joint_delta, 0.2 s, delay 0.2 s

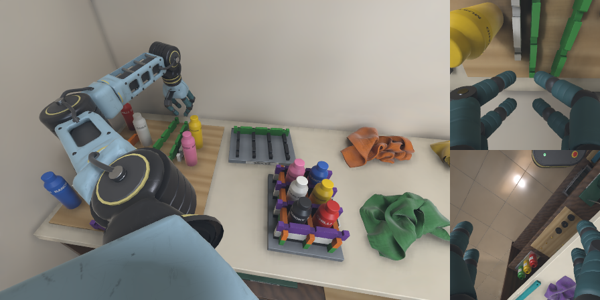R joints -8 127 23 119 -52 83 127, 379 -285 1163, 0 0 -100, 0 100 0, 112, tips 19 -66 131, 19 66 131, -19 66 131, -19 -66 131. L joints 107 115 -98 81 -103 82 109, 254 732 1020, 15 19 -97, -80 60 -1, 19, tips 19 17 131, 19 -18 131, -19 -18 131, -19 17 131. Torso joints 750. Base. Head 62 45. Camera 90 73 1453, 33 63 -70, 88 -47 0

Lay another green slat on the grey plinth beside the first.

L500535436507504432487501t500500500i500500500m500501500r500500501 B500500500
